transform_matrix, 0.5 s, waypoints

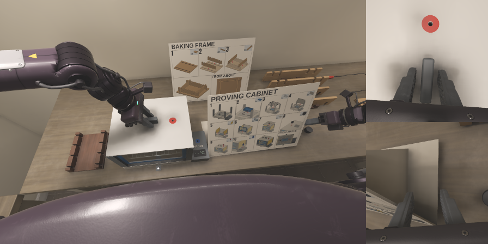R 390 -584 106, 33 44 -84, 12 -90 -42, 38. L 409 82 213, 0 -37 -93, -100 0 0, 32. Base. Head -6 60. Camera 121 -14 687, 49 -5 -87, -10 -100 0
right matrix: 0.938 0.119 0.327 0.390 -0.038 -0.899 0.435 -0.584 0.346 -0.421 -0.839 0.106; gripper: 0.038
left matrix: -0.002 -1.000 -0.004 0.409 -0.929 0.003 -0.370 0.082 0.370 0.003 -0.929 0.213; gripper: 0.032
base: 0.000 0.000 0.000
head: -0.100 1.050

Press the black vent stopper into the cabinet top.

right matrix: 0.942 0.095 0.322 0.397 -0.068 -0.884 0.462 -0.561 0.328 -0.457 -0.827 0.100; gripper: 0.041
left matrix: -0.002 -1.000 -0.004 0.408 -0.929 0.004 -0.371 0.082 0.371 0.003 -0.929 0.213
base: 0.000 0.000 -0.002
